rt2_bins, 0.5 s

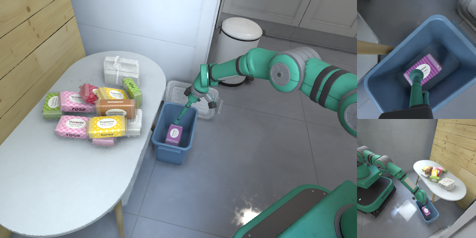R 806 29 177, 21 24 -95, 26 -95 -18, 40. Camera 173 543 1051, 53 -44 -72, -54 -83 11

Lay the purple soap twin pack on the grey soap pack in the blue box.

0 111 109 195 167 91 123 0
